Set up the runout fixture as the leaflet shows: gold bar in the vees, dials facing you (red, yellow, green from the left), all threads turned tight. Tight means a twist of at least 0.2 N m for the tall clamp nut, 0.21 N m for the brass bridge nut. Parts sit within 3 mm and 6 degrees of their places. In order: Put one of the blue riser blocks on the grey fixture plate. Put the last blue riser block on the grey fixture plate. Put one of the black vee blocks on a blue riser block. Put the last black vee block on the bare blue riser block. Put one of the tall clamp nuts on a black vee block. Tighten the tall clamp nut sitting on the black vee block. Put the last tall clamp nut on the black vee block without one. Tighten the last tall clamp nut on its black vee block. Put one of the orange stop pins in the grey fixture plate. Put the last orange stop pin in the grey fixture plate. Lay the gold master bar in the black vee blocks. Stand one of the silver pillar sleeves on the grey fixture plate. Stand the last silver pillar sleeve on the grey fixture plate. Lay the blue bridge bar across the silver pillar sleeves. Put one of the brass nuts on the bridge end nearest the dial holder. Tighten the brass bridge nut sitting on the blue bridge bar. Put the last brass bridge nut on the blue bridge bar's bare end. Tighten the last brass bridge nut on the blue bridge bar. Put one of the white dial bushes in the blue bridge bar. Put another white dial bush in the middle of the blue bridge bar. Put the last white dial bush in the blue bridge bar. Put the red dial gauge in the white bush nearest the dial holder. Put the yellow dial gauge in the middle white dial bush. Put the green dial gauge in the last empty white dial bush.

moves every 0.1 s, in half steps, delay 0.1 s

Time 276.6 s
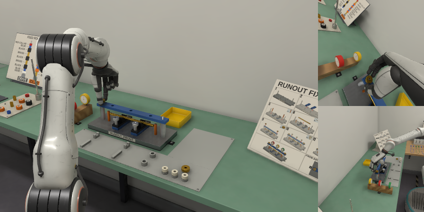C525 R437637561499600498499502600035t521538676i534594678m509594678r486557594l469555584e441549428

Rt500504500i500495500
Rt500506500i500493500m500494500
Rt500506500i500493500m500494500
Rt500501499i499498499m500499499
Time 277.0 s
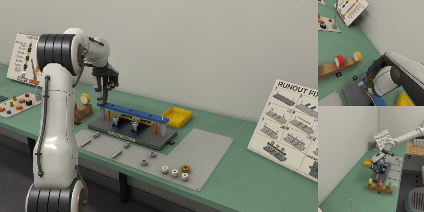C525 R437637562499600498500502600025t521542677i534589679m509589679r486557594l469555584e441549428

R500498496t501514495i498493497m500493496r500500498l501500498
Rt503528491i497487495m499487494r500500496l501501496
R500496496500502500500t504536486i497481493m499482492r500500496
R501496497500512500500t503529490i497484494m499486493r500500496l501501496
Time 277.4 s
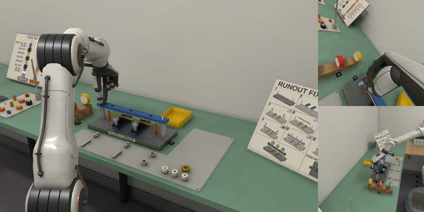C525 R437637561499600499500501600022t521544676i534588678m509587678r486557592l470556582e441549428

R501496497500522500500t502525491i498486495m499487494r500500496l501501497
R501496497502526499500t503529490i497485495m499485494r500501496l501501497
R501496497502528499500t505532488i497483494m500484493r500501496l500501497
R501496497499528498500t506534487i496482493m500483492r500501496l500501497
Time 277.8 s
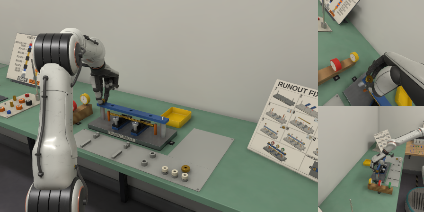C525 R437637561499600499516501599020t520546676i534587678m508587678r486558586l470557577e440549427

R501496497499528498500i496482494r499501496l500501497
R499496498499528498500r499501496l500501497
R499496498500528500500
R501496497500528500500r500502498
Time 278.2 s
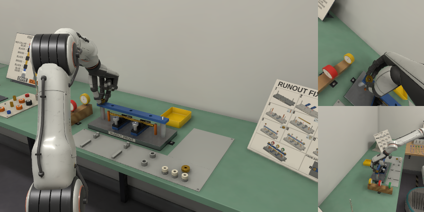C525 R437637561499600499537501593020t519546676i534586678m509587677r486559581l469559573e438549428

R501496497499528498500
R499496498499528498500
R499496498499528498500
R501496497500528500500
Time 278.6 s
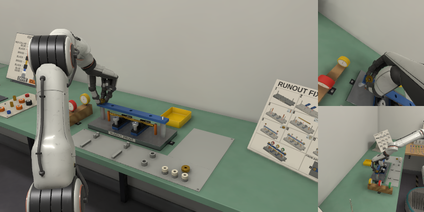C525 R436637561499600500557501582020t519546676i534586678m509587677r486560580l469559573e436550430

R501496497500528500500
R501496497499526498500
R499496498497526499500t508534487
R501496497498528501500
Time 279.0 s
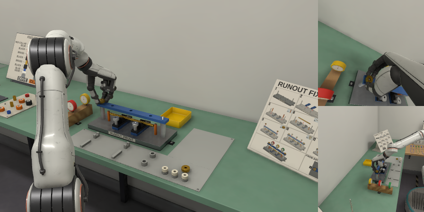C525 R436637561499600500573501569020t519546676i534586678m509587678r486560580l469559573e434552433

R501496497500528500500
R499496498499528498500
R499496498499526498500
R501496497500518500500
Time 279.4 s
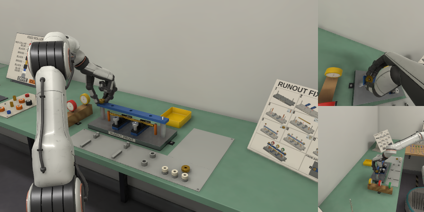C525 R436637562499600500586501552020t518546676i534586678m509587678r486560580l469559573e431556438

R501496497498506501500
Rt510534487
hold
hold
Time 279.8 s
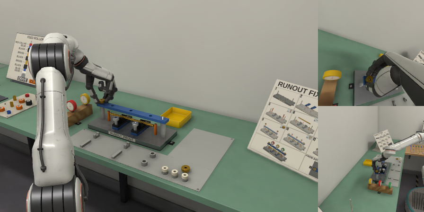C525 R436637562499600500588501547020t518546676i534586678m509587678r486560580l469559573e430558440

hold
hold
R500494496
Rt511534487
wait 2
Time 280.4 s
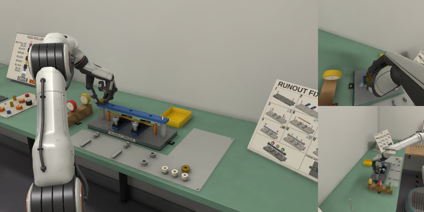C525 R436637562499600500588501548020t519546676i534586678m509587678r486560580l469559573e430558440

Rt504518495i498491497m499491497
Rt499500500i500499500m500499500
Rt499499500i500501500m500501500
Rt499499500i500501500m500501500
Rt500499499i500502499m500501499
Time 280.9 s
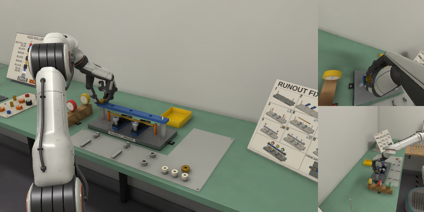C525 R436637561499600500588501547024t520544676i534588679m509589679r486560580l469559573e430558440

Rt500498499i500502499m500502499
Rt500494500i499506500m500506499r500500504l500499502
Rt501495501r500498505l501497508
Rt501497501i500503500m500503500r500496506l500499506
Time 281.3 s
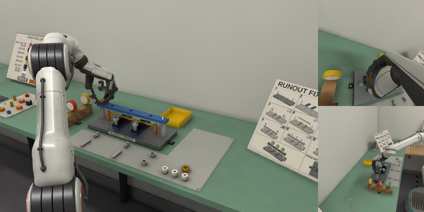C525 R436637561499600500588501547030t520541676i534592678m509592677r486560581l469559573e430558440

Rr500498507l500499503
Rr500499506l500500502
Rr500501505l501500502
Rr500500503l501500502
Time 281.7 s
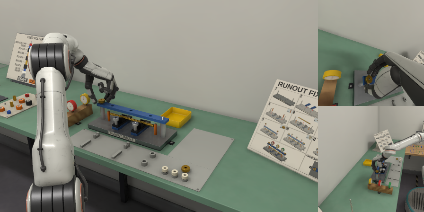C525 R436637561499600500588501547036t521538677i534595678m509595677r486557590l469557580e430558440

Rr500500503l500500502
Rl500500502
Rl500500502
hold
Rl501499501
Rl501499501
R501498497500496500500
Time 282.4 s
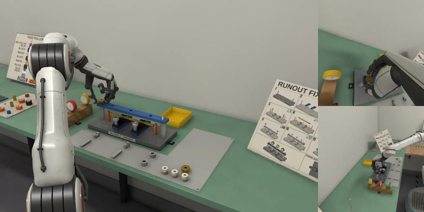C525 R436637561499600500588501547036t521538677i534595678m509595677r486557594l469556584e430558440

R501498497500486500500
R501498497502478499500
R501496497502470499500
R501496497501466502500
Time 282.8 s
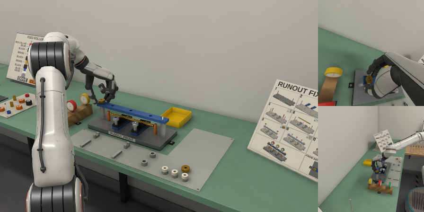C525 R436637561499600499584501554036t521538677i534595678m509595677r486557594l470556584e431556438

R503496497501464502500
R502496495503464501500
R500496496503464501500
R501496497500464500500
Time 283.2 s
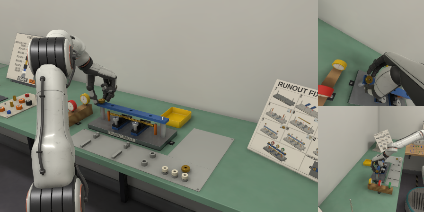C525 R436637562499600499568501574036t521538677i534595678m509595677r486557594l470556584e434552432

R503498497500464500500
R503498497501464502500
R501496497502464504500
R503496497501464502500
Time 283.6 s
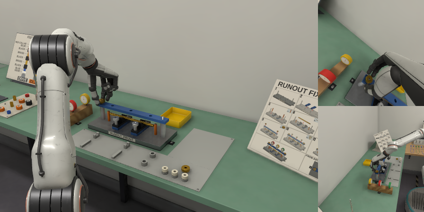C525 R436637561500600498542502591036t521538677i534595678m509595677r486557594l470556584e437550429

R503496497503466501500
R503496497503466501500
R501496497501470502500
R502496499501474502500
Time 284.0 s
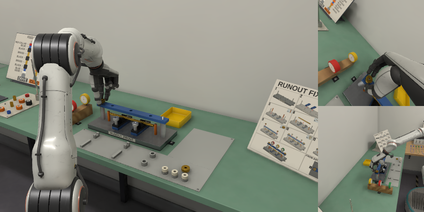C525 R437637561500600499516501599036t521538677i534595678m509595677r486557594l470556584e440549427

R501498497501480502500
R503500497501488502500
hold
R501498497
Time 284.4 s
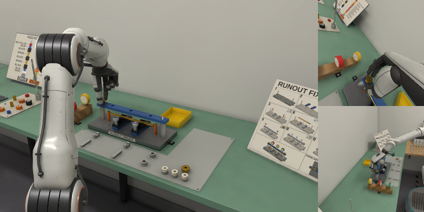C525 R437637561500600499500501600036t521538677i534595678m509595677r486557594l470556584e441549428

hold
hold
Rt501505500i500496500m500496500
hold
R499498498500498500500t500505500i500496500m500496500
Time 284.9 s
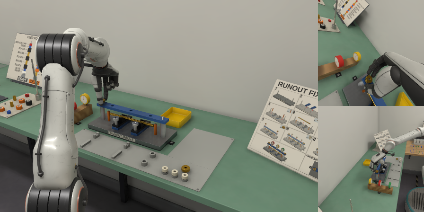C525 R437637561499600499500501600031t521540677i534592678m509593677r486557594l470556584e441549428

Rt500504500i500496500m500496500
R501498497t500504500i500496500m500496500
Rt500499500i500495500m500496500
Rt500502499i499499500m500501500
Rt501515496i498494498m500495498r500500497l500500498
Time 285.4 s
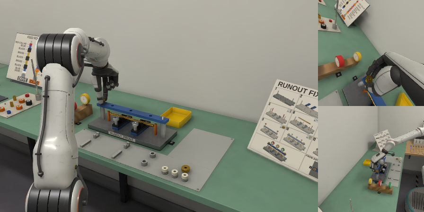C525 R437637561499600499499501600024t521543677i534588678m509588678r486557594l470556584e441549428

Rt503529491i498488496m499489495r500500496l501500496
Rt503529490i498486495m499488495r500500496
R501496497500508500500t503526492i498487496r500500496l501501496
R502496499500518500500t503529490i497485495m500487495r500500496l501501496
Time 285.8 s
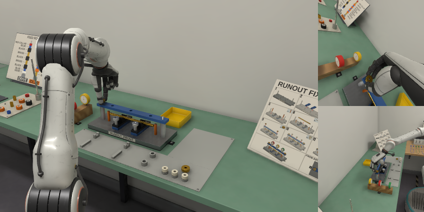C525 R437637561499600499500501600020t521546676i534587678m508587677r486557590l470556581e442549428

R502496499500526500500t504531489i497484495r500500496
R501496497502528499500t505533488m500485494r500501496l500501497
R501496497502528499500t506536486i497483494m499483493r500501496l500501497
R501496497499528498500t508536486r499501496l500501497
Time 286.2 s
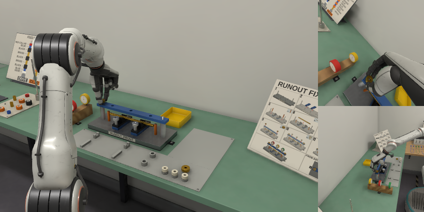C525 R436637561499600500519501598020t518546676i534586678m509588678r487557585l470557576e440549427

R502496499499530498500r499501497l500501497
R501496497499530498500m499482492r499502498
R501496497500528500500
R501496497500528500500t511536486r500502498l500501499
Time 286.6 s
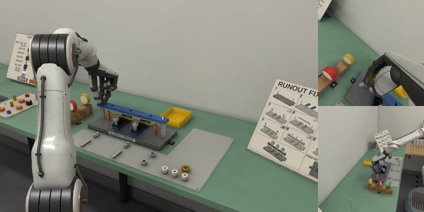C525 R436637561499600500540501592019t516546676i534586678m509588678r486559581l469559573e438549428

R501496497499524498500
R503496497499518498500
R501496497500512500500t513536486r499501499
R501496497500510500500
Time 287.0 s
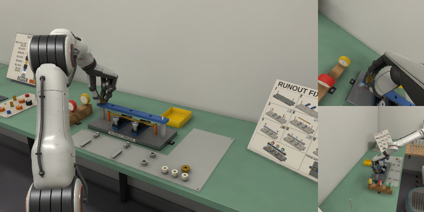C525 R436637561499600500553501585019t516546676i535586678m509588678r486560579l469560572e436550429

R501496497499510498500
R501496497499510498500t515536486r500501500
R501498497500498500500
hold
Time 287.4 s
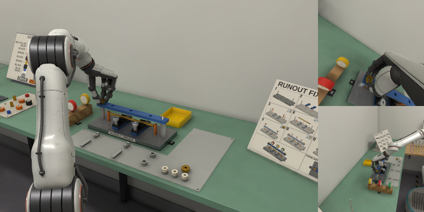C525 R436637561500600500558500582019t516547676i535586678m509588678r486561579l469560572e435551430

hold
Rt515536486i496483493
hold
Rt513529490i496486495m499486494
Rt505511497i498495499m500494498
Rt500499500i500501500m500501500
Rt500499500i500501500
Rt501499500i500502500m500502500
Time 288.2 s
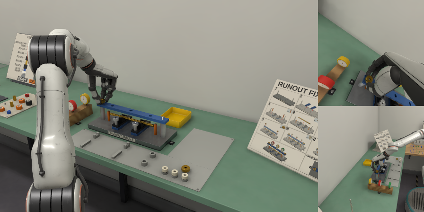C525 R436637561499600500555500583022t516545676i535587678m509589678r486561579l469560572e436550430

Rt501499500i500502500m500502500
Rt501495500i500504500m500505500r500499501l500499501
Rt503493500i499506500m500506500r500496504l501498505
Rt504495500i499504500m500503500r500497509l500498504
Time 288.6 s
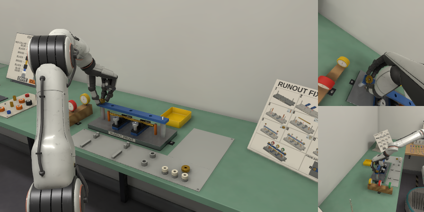C525 R436637561499600500556500583028t517542676i535590678m509592678r486561580l469559572e435550430

Rt503499500r500498508l501498507
R501494497t502500500i500501500m500501500
R507476491m500501500r500500503l501500504
R516456480500496500500r500500503l500500502
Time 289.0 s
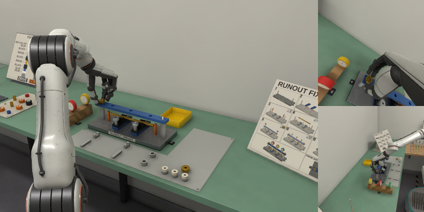C525 R436636561499600500556500583037t521538676i534595678m509596678r486557589l469556580e435550430

R538456458501488502500r500500503l500500502
R561474435500480500500r500500503l500500502
R575488420500476500500l501500502
R576494418500476500500
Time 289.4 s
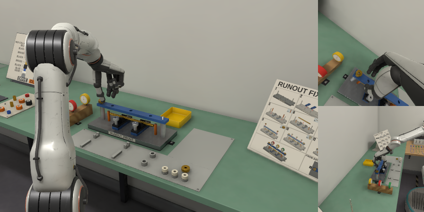C525 R446629551499600500546500589037t521538676i534595678m509596678r486557593l469556583e439545419

R577496415500476500500l501499501
R576498418498476501500
R580498416498474501500
R578498417498474501500
